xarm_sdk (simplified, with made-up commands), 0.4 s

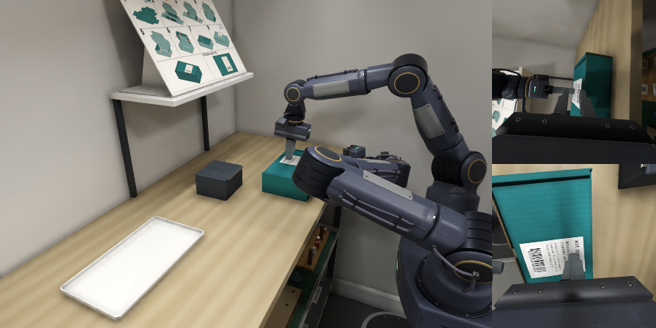R 565 -123 82, 7 0 -100, 100 -2 7, 0. L 427 -116 97, 89 -43 -14, -16 0 -99, 20. Base. Camera 233 865 528, 41 -81 -42, -89 -45 -1
right.set_servo_cartesian([565.0, -122.7, 82.4, 175.8, 0.1, 89.0])
right.set_gripper_position(0)
left.set_servo_cartesian([426.9, -116.2, 97.0, -98.1, -3.8, -115.1])
left.set_gripper_position(155)
base.move(0.0, 0.0, 0.0)

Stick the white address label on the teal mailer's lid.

right.set_servo_cartesian([529.2, -122.1, 88.8, 175.8, 0.0, 89.1])
right.set_gripper_position(3)
left.set_servo_cartesian([409.8, -115.6, 101.2, -98.2, -3.8, -115.0])
base.move(0.1, 0.2, 0.0)
